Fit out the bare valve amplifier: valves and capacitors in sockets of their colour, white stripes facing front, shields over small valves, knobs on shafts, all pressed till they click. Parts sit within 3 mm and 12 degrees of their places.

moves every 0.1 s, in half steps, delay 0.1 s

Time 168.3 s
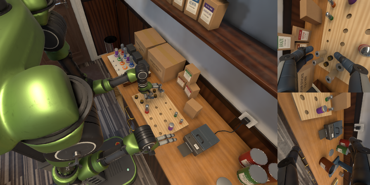C554 R525698311563573524569432526126t500425646i512574647m488574647e424668271 L525711394561579509435556448054t500536645i512465646m488465647e418675385

L545510411465474518500
L545510411469474524500
L545510411472474529500
L545508411477474533500
L544508412483476535500
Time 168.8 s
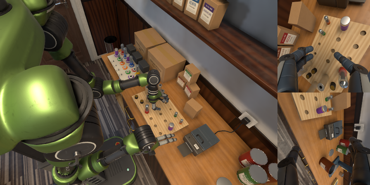C554 R525698311563573524569432526126t500425646i512574647m488574647e424668271 L534714377545589503439533428054t500536645i512465646m488465647e435672384

L543508417487478538500
L542510418492478539500
L542512418496478540500
L538514423499482537500
L533516432501484534500
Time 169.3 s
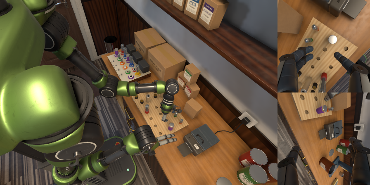C554 R525699311563574524569432526126t500425646i512574647m488574647e424668271 L544717357514599504447510416054t500536645i512465646m488465647e457662379

L523520452503490525500
L515526468502494517500
L505528484501498508500
L499528494
L497518500
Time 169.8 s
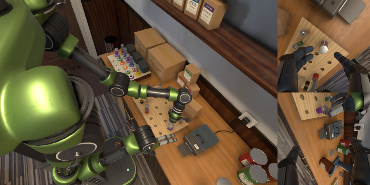C554 R525699311563573525569432526126t500425646i512574647m488574647e424668271 L547723352503600505449506414054t500536645i512465646m488465647e469654375

hold
hold
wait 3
L496500502
L498500503
hold
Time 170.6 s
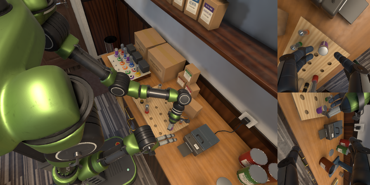C554 R525699311563573525569432526126t500425646i512574647m488574647e424668271 L546724352503600505449506414054t500536645i512465646m488465647e469654375

hold
hold
L497506500500498500500t500496500i500504500m500504500
L499514502i500505500m500505500
L499522502t500495500i500505500m500505500
L499528502t500496500i500505500m500505500
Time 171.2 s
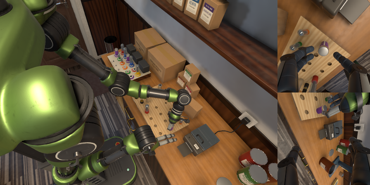C554 R525699311563573525569432526126t500425646i512574647m488574647e424668271 L547726352503600505450506414047t500533645i512468646m488468647e470653375

L497528500t500496500i500505500m500505500
L497524500t500496500i500505500m500505500
L497514500500500500500t500496500i500505500m500505500
Lt500496500i500505500m500505500
Lt500496500i500505500m500505500
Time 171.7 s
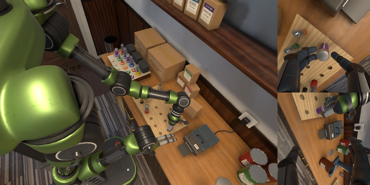C554 R525699311563573525569432526126t500425646i512574647m488574647e424668271 L547731352503600505450506414033t500526645i512476646m488476647e471652375

Lt500496500i500505500m500505500
Lt500496500i500505500m500505500
Lt500501500i500505500m500501500
L496484502t500495498i500504498m500505498
L496468502498500496500t500482493i500513495m500514495
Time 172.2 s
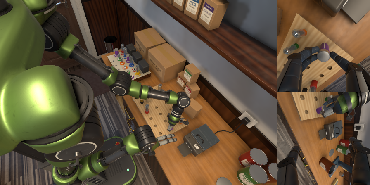C554 R525699311563574525569432526126t500425646i512574647m488574647e424668271 L547730352503600505450506414027t500524645i512481647m488480647e471652375

L494452508497506488500t500471487i500519492m500521491
L486444517496512479500t500478491i500515494m500517494
L474446533497518472500t500477490i500518493m500520492
L463450547499522466500t500474488i500521491m500523491
L453462560501526463500t500472486i500523490m500525489
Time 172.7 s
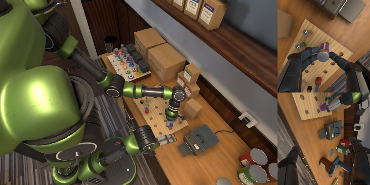C554 R525699311563574525569432526126t500425646i512574647m488574647e424668271 L544720357519598502444513418023t500521644i512481646m488480646e457662379

L451470566504528462500
L449480567509530463500
L449486567512530466500
L449490567516530467500
L449492567519530469500
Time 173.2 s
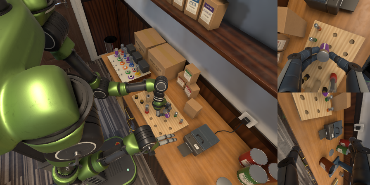C554 R525699311563573525569432526126t500425646i512574647m488574647e424668271 L534715371545589500433534434023t500521644i512481646m488480646e435672383

L452492567524532473500
L452494567527532475500
L452492567531532481500
L452494567532532485500
L452492567536532490500
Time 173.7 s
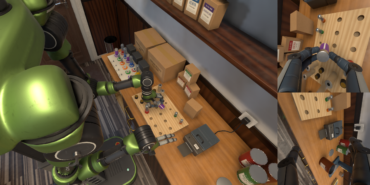C554 R525698311563573525569432526126t500425646i512574647m488574647e424668271 L524714386560580504428557460023t500521644i512481646m488480646e419675384

L454492565537532496500
L454492565536530500500
L455492564536530503500
L455494564538530504500
L456492562538530507500
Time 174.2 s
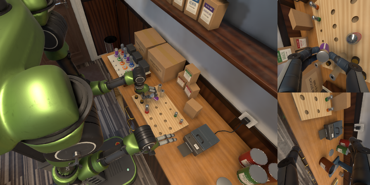C554 R525698311563573525569432526126t500425646i512574647m488574647e424668271 L515712401563577509423563495023t500521644i512481646m488480646e410676384

L456492562537530509500
L458492563537530511500
L458492563534530514500
L458492563534530519500
L459492562531530522500
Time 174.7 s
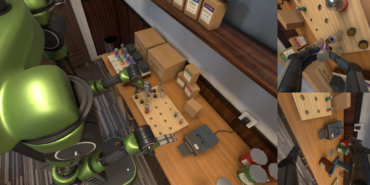C554 R525698311563573525569432526126t500425646i512574647m488574647e424668271 L506711415559580515420553529023t500521644i512481646m488480646e405676383

L459492562526530525500
L460492563522530530500
L460490563518530532500
L460490563514532534500t500473488i500524490
L460490563511532534500
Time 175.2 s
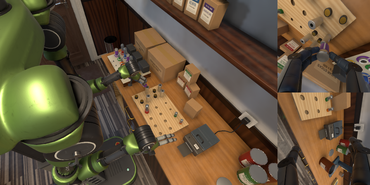C554 R525698311563573525569432526126t500425646i512574647m488574647e424668271 L496709430542589515422527557023t500521644i512481646m488480646e407676383

L459492565508532535500
L458492566506532535500
L455490569501532534500
L453490572498534534500
L451490578492534532500
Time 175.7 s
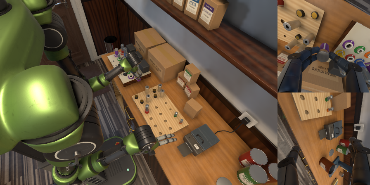C554 R525698311563573525569432526126t500425646i512574647m488574647e424668271 L486708445521597508435508575023t500521644i512481646m488480646e413676386

L448492582491534531500
L450496580489530527500
L453500572488526521500
L463510557489520517500
L473520540491512511500
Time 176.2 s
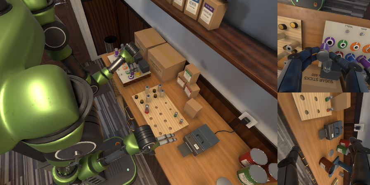C554 R525698311563573525569432526126t500425646i512574647m488574647e424668271 L477708459505600497449505586023t500521644i512481646m488480646e419675392

L484526520495506506500
L492528507
hold
hold
L498502499
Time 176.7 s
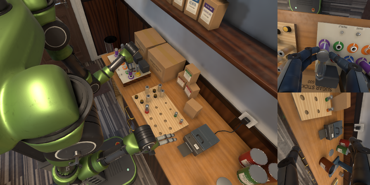C554 R525698311563573524569432526126t500425646i512574647m488574647e424668271 L475713462502600494452506587023t500521644i512481646m488480646e420675393

L498500499
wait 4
L500498497
hold
L500498497
hold
hold
L501508498501498498500
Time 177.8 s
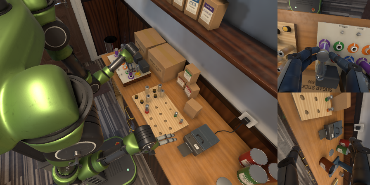C554 R525698311563574524569432526126t500425646i512574647m488574647e424668271 L475713462503600495451506587023t500521644i512481646m488480646e420675393

L502518497
L502524497
L501520498500498500500
L498518499
L497516500
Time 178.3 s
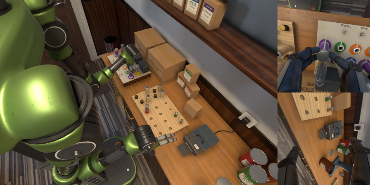C554 R525698311563573524569432526126t500425646i512574647m488574647e424668271 L476717462503600495450506586023t500521644i512481646m488480646e419675393

L496518499
L496522499
L496526499
L496528499
L497524500
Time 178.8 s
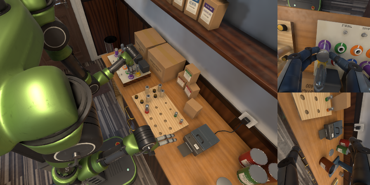C554 R525698311563573525569432526126t500425646i512574647m488574647e424668271 L476719462503600495450506586023t500521644i512482646m488480646e419675393

Lt500472486i500523490m500524490
hold
hold
L498506499
L498494499
L498492499
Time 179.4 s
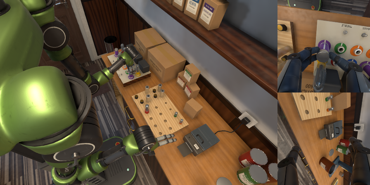C554 R525699311563573525569432526126t500425646i512574647m488574647e424668271 L475719462503600495450506586023t500520643i512481645m488480646e419675393

L498492499500500500500
hold
hold
L498496499t500479491i500518493m500519493
L498500499t500492497i500506498m500507498
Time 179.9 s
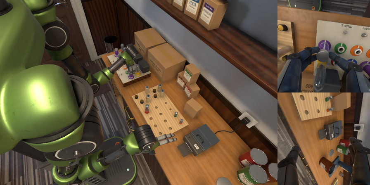C554 R525698311563573524569432526126t500425646i512574647m488574647e424668271 L476719462503600495450506586024t500521643i512480646m488479646e419675392

L498498499t500501500i500499500m500499500
L498496499t500502500i500498500m500498500
L498484499t500503500i500497500m500497500
L500470497t500503500i500497500m500497500
L507460488500504500500i500497500m500497500
L519458476500508500500t500502501i500496500m500497500
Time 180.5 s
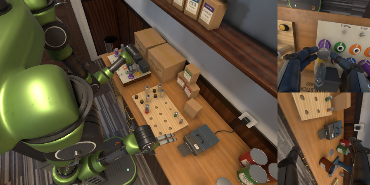C554 R525698311563574524569432526126t500425646i512574647m488574647e424668271 L476714461503600495451506587033t500525644i512476646m488475646e419675393

L536466457500514500500t500503501i500496500m500497500
L553476440500522500500t500503501
L569490422500530500500t500502501
L579500412500534500500
L581506411500536500500t500501501i500499501
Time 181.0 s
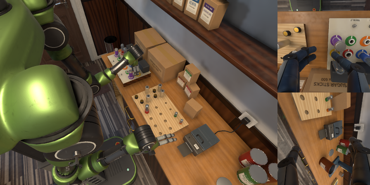C554 R525698311563573524569432526126t500425646i512574647m488574647e424668271 L488710449502600495466505594039t500529645i512473646m488473646e421675391

L577508416498534499500
L565506427498528499500
L553506440498520499500
L538504456498512499500
L526502470498508499500
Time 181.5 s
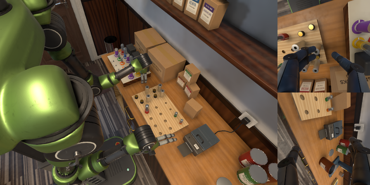C554 R525699311563574524569432526126t500425646i512574647m488574647e424668271 L502712434501600495485506599040t500529646i512472647m488472646e425674390

L514500483
L505500491
hold
hold
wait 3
L497500500
